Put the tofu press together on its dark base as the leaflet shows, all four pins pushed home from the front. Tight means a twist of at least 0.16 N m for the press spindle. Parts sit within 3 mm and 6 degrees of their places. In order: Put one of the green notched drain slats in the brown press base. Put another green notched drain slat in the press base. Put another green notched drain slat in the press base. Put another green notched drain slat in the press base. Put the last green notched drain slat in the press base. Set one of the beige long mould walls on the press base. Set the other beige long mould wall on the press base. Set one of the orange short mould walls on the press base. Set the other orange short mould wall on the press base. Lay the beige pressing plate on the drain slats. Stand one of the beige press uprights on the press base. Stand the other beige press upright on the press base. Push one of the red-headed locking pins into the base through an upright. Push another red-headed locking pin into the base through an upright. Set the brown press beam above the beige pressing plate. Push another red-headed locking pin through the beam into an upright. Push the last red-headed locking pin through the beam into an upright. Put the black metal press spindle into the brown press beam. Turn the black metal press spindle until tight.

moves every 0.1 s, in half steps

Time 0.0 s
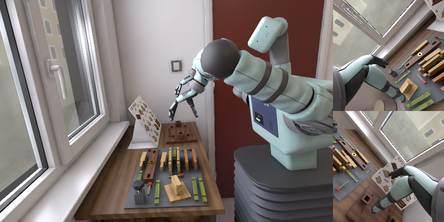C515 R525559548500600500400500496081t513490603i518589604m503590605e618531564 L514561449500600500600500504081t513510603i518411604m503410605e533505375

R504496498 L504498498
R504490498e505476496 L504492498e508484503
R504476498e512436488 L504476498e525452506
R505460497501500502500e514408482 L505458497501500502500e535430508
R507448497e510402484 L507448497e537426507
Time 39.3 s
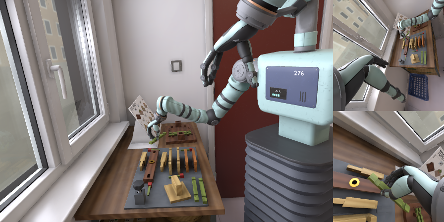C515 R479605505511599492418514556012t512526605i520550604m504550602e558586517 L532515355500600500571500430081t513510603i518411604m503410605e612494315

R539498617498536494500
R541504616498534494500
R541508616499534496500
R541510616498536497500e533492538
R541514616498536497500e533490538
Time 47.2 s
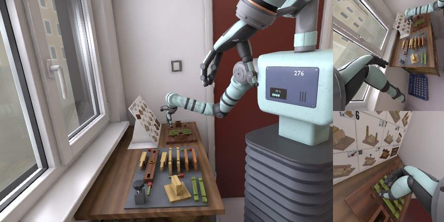C515 R497611566503599488476512596021t513522605i518555605m504556605e574583535 L532515355500600500571500430081t513510603i518411604m503410605e612494315

R456478390501468502500
R458480390501468502500
R467484388500468500500
R475486385500468500500e483516465
R486490383501468502500e489516467
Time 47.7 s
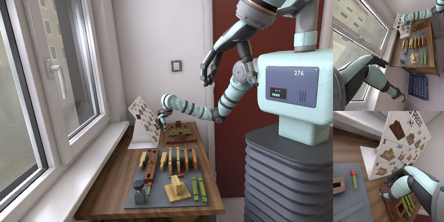C515 R487607535505600492448510585021t513522605i518555605m504556605e568587525 L532515355500600500571500430081t513510603i518411604m503410605e612493315

R498496382500468500500e496518463
R506500383498468501500e501518463
R513502382500468503500e505518465
R522506383498468501500e509518467
R529510385500468500500e514518469
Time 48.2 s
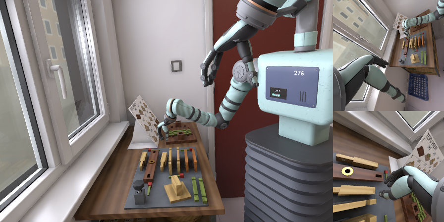C515 R490608502506600495424508565021t513522605i518555605m504556605e569592516 L532515355500600500571500430081t513510603i518411604m503410605e612493315

R537514389500468500500e519516472
R541516391498468501500e520514477
R547518391498468501500e519512479
R551520393500468500500e515510480
R551520393500468500500e512508480
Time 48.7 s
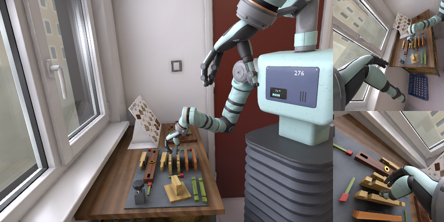C515 R502613472506600498408506539021t513522605i518555605m504556605e574596509 L532515355500600500571500430081t513510603i518411604m503410605e612493315

R549520395498468501500e508508478
R552522395498468501500e503506478
R550522396498470501500e499506476
R548524400498470501500e493504475
R546526407500470500500e489502476
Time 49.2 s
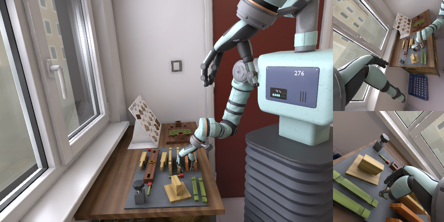C515 R515620443504600500401504510021t513522605i518555605m504556605e574598502 L532515355500600500571500430081t513510603i518411604m503410605e612494315

R536528430500476500500e488500484
R524530453498484501500e488498494
R514528476497490500500
R507524492
hold
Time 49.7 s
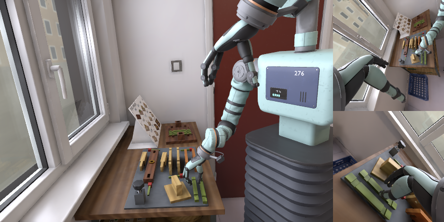C515 R520627433504600500400504499021t513522605i518555605m504556605e572597501 L532515355500600500571500430081t513510603i518411604m503410605e612494315

R501502502
hold
hold
R500514503t499500499i500501500m500501500
R500528503
R500526503m500501500
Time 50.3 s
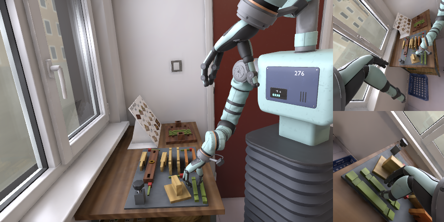C515 R520631433504600500400504499021t513522605i518556606m504556605e572597502 L532515355500600500571500430081t513510603i518411604m503410605e612494315

R500518503t500499500m500501500
R500508503
hold
hold
Rt501507500i500497500m500496500
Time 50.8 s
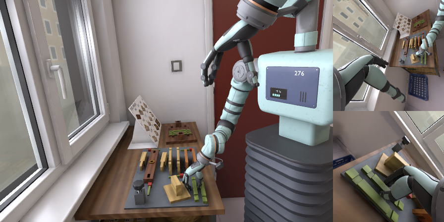C515 R519634434504600500400504499022t513522605i518556605m504557605e572597502 L532515355500600500571500430081t513510603i518411604m503410605e612494315

Rt501511498i500493498m500493497
Rt501511498i500493498m500493497
Rt501512497i500493498m500493497
Rt501512497i500493498m500493497
hold
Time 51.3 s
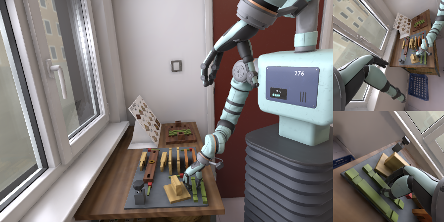C515 R519634434504600500400504499012t514528605i519552605m503551603e572597502 L532515355500600500571500430081t513510603i518411604m503410605e612494315

hold
Rt500512496
hold
hold
R501480502
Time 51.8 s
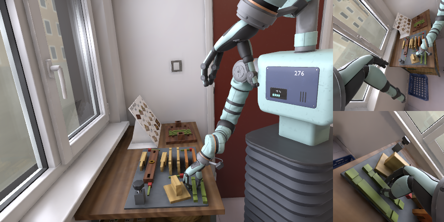C515 R519633434504600500400504499011t514528605i519552605m503551603e572597502 L532515355500600500571500430081t513510603i518411604m503410605e612494315

R502458503502502499500
R499434511502508499500e508504481
R496418524499514498500e514506476
R490418554500520497500e525508477
R485430584500526497500e524506491
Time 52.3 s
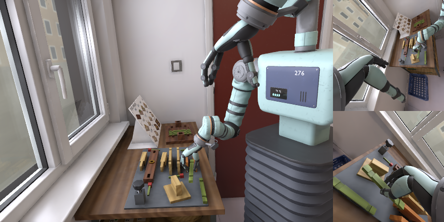C515 R517614442506600499401506512011t514528605i519552605m503551603e576598498 L532515355500600500571500430081t513510603i518411604m503410605e612493315

R480450603500530497500e519502511
R475472617500530497500e519500523
R476482621499530496500e517498528
R476484621499530496500e511498527
R476484621500532497500e506496526
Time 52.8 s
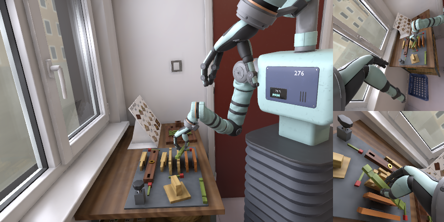C515 R511607474509599495408511539011t514528605i519552605m503551603e581599504 L532515355500600500571500430081t513510603i518411604m503410605e612494315

R476484621500532497500e503494526
R479486621500530497500e500492528
R482490622500530497500e498490532
R486494624500530497500e496490537
R489496624500532497500e497486541
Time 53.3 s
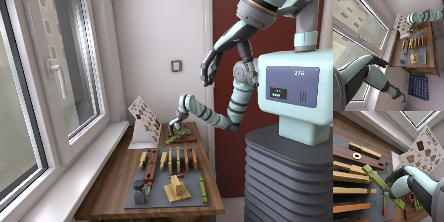C515 R506605507511599490424514563011t514528605i519552605m503551603e581596512 L532515355500600500571500430081t513510603i518411604m503410605e612494315

R492498624499532498500
R496500623499530498500
R502506624499530498500
R504510624499530498500e507478551
R509514623499530498500e507476551
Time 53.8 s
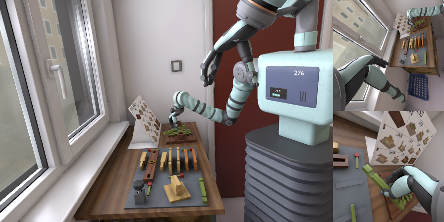C515 R505607541510598485445518581011t514528605i519552605m503551603e582591524 L532515355500600500571500430081t513510603i518411604m503410605e612493315

R515518621499532498500e508476545
R518520619497532500500
R521522619497530500500
R522526618498530501500
R524528617500530500500
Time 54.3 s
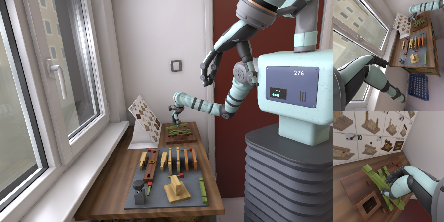C515 R510615573506597478471522593011t514528605i519552605m503551603e583585535 L532515355500600500571500430081t513510603i518411604m503410605e612494315

R522528615499530498500
R521530606498528501500
R518532580498522501500
R514530556500516500500
R508526532503510500500
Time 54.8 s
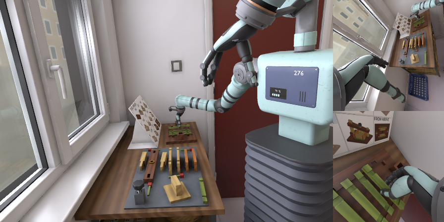C515 R514624596502597475490525596011t514528605i519552605m503551603e579577542 L532515355500600500571500430081t513510603i518411604m503410605e612494315

R504522515
R505512506501502502500
hold
hold
hold
R502498499501500502500
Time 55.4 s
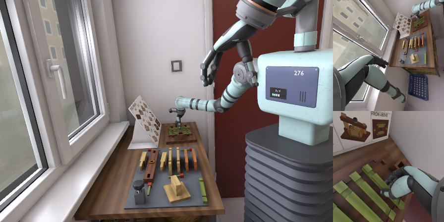C515 R515627597501597475492525597011t514528605i519552605m503551603e578577543 L532515355500600500571500430081t513510603i518411604m503410605e612494315

R500500500498500504500
R500502500497500505500
R502502499
R502502499
R500500500
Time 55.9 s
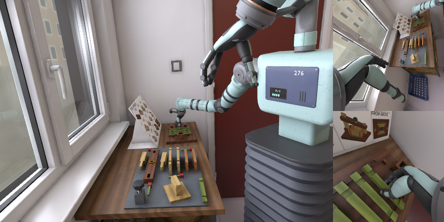C515 R514628597499597474491526596011t514528605i519552605m503551603e578577542 L532515355500600500571500430081t513510603i518411604m503410605e612494315

R498496501501500502500
R502496499500500503500
R503498500500500503500
R502498503
R501496502504500502500
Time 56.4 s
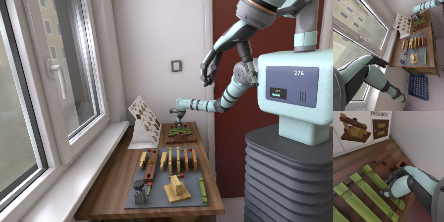C515 R514629598497597474491525596011t513528605i519552605m503551603e578577542 L532515355500600500571500430081t513510603i518411604m503410605e612494315

R502496499507500502500
R503498498510500500500
R503498498511500501500
R502498496511500501500
R502498496511500501500
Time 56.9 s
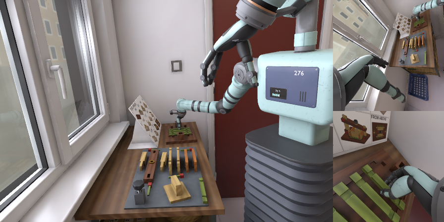C515 R514629597496599483491516598011t513527605i519552605m503551603e581579541 L532515355500600500571500430081t513510603i518411604m503410605e612494315

R502498496511500501500
R502498496510500500500
R502496496508500501500
hold
R502496499502500499500
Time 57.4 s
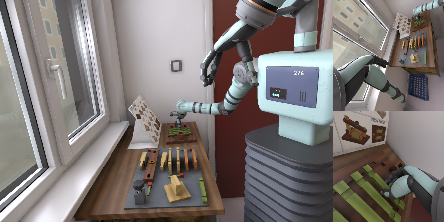C515 R514629597496600491491508599011t513527605i519552605m503551603e583581540 L532515355500600500571500430081t513510603i518411604m503410605e612494315

hold
hold
Rt498494500i500503500m500503500
Ri499503500
Rm501504499
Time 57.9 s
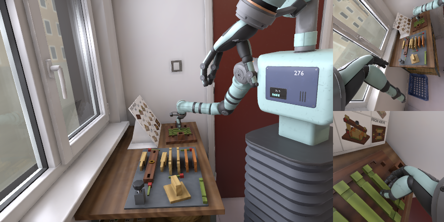C515 R514629597497600492491508599017t512524605i518554605m503553603e583581540 L532515355500600500571500430081t513510603i518411604m503410605e612494315

Rt499496499i500503499m500504499
Rt500497500i501503500m500504500
Rt500498500i501504500m499504500
Rt501499501
Rt502502501i500501500m500501500
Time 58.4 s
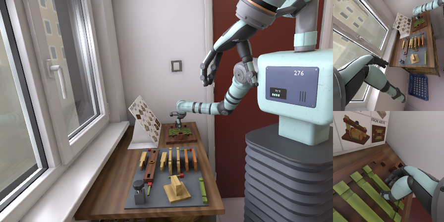C515 R514629597497600492491508599022t512523604i519558604m503558602e583581540 L532515355500600500571500430081t513510603i518411604m503410605e612494315

hold
Rt502502501
Rt499500500m500499501
Rt498500500
R503494500m500499501
R503478500i499500501m500499501e505494506
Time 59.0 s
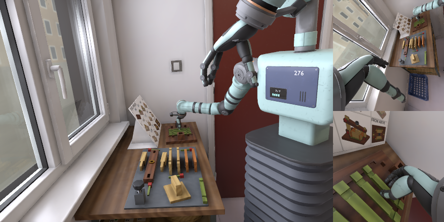C515 R514628597497600492491508599021t512525605i519558604m503557603e583581540 L532515355500600500571500430081t513510603i518411604m503410605e612494315

R502460493
R499454463m500500501
R495456430500498500500i500499500m500500501
R491462402500494500500
R488466385500490500500
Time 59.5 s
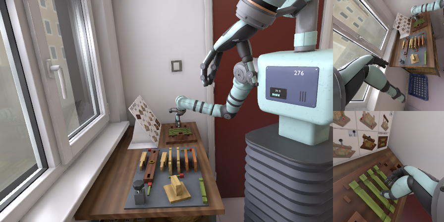C515 R512618580496600492487507599020t512525605i518558605m503557605e585585535 L532515355500600500571500430081t513510603i518411604m503410605e612494315

R487468378499486498500e499534447
R486472376499484498500e493532447
R488474376499482498500e494532441
R494478374499480498500e494530438
R500482375499476498500e503526439
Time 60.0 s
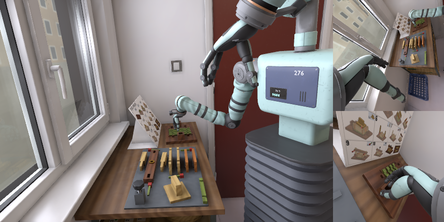C515 R509611546498600492471507595020t512525605i518558605m503557605e585594519 L532515355500600500571500430081t513510603i518411604m503410605e612493315

R504488374500472500500e508522443
R509494373500470500500e515518448
R512498373499468498500e519510469
R517502374499464498500e523504490
R521508376499462498500e523502494
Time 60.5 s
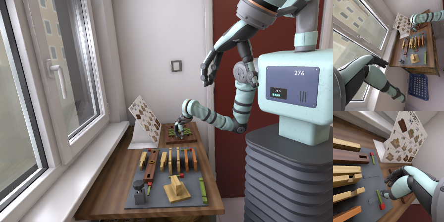C515 R512611511501600494443506582020t512525605i518558605m503557605e590598509 L532515355500600500571500430081t513510603i518411604m503410605e612493315

R525512378499458498500e520500499
R530514377500456500500e517500505
R533518377500452500500e511500507
R534520379499448498500e501498507
R532520380499446498500e487496510
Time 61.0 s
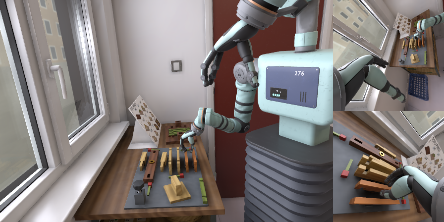C515 R520616477504600497413505549020t512525605i518558605m503557605e594598510 L532515355500600500571500430081t513510603i518411604m503410605e612494315

R532520380500444500500e475496510
R533520384500442500500e465496507
R531522391499444498500e458496505
R527526415499456498500e461494506
R518530442500468500500e469494506
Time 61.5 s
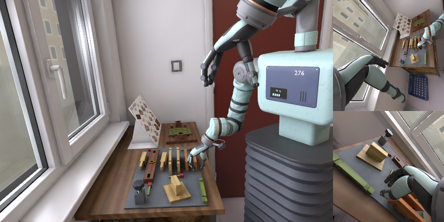C515 R527623449504600501400504505020t512525605i518558605m503557605e585597512 L532515355500600500571500430081t513510603i518411604m503410605e612493315

R509530470498482501500e480496511
R504526492497494500500e489496512
R501514502
hold
hold
hold
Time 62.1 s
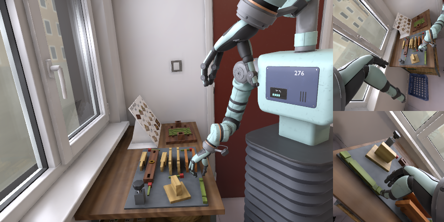C515 R528627447504600500400504499020t512525605i518558605m503557605e582596514 L532515355500600500571500430081t513510603i518411604m503410605e612493315

R503512500t501495499i500501500m500502500
R504526502
R504526502500502500500t501496500
R504518502t500498500
R504510502
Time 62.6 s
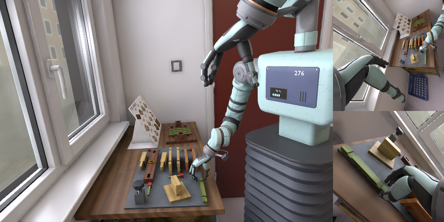C515 R528633447504600500400504500026t513520604i518559605m503559605e582596514 L532515355500600500571500430081t513510603i518411604m503410605e612494315

hold
hold
hold
Rt499504501i501497500m500496501
Rt501509499i501493498m500493497
Rt501510498i500493498m500493497
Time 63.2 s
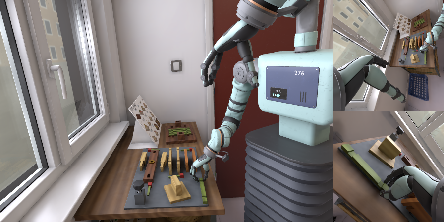C515 R528634447504600500400504500016t513525604i519554604m503554604e582596515 L532515355500600500571500430081t513510603i518411604m503410605e612494315

Rt502511498i499493498m500493497
Rt501510498i499493498m501493497
Rt501510498
Rt500511497
Rt499512497i500494498
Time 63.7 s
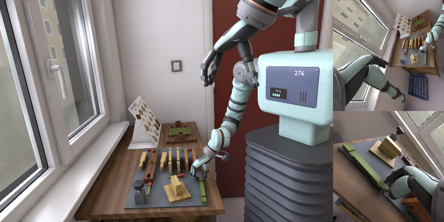C515 R528634447504600500400504500012t513527604i518552604m504551602e582596515 L532515355500600500571500430081t513510603i518411604m503410605e612494315

hold
hold
hold
R501478502
R500458503
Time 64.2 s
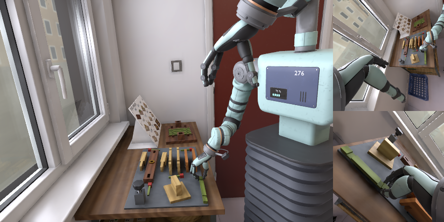C515 R528631447504600500400504500012t513527605i519551604m504551602e583596514 L532515355500600500571500430081t513510603i518411604m503410605e612494315

R499436508500508500500e509508480
R496420521500518500500e518512465
R487420548501532502500
R478430579502546503500
R473452601504552505500
